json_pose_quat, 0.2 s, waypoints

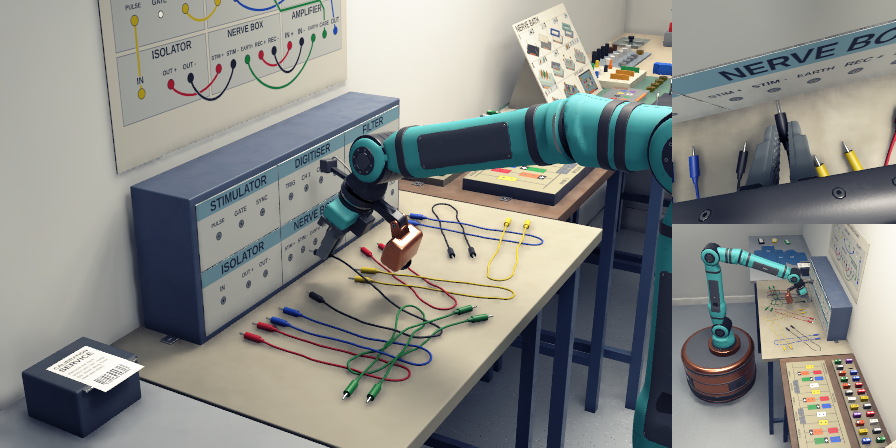R 711 63 67, 49 12 -87, 23 -97 0, 10. Camera -421 1144 760, 66 -65 -38, -70 -71 -2
{"arm": {"position": [0.711, 0.063, 0.067], "rotation": [0.031, -0.959, -0.113, -0.257], "gripper": 0.010}}

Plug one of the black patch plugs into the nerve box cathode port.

{"arm": {"position": [0.717, 0.064, 0.066], "gripper": 0.000}}
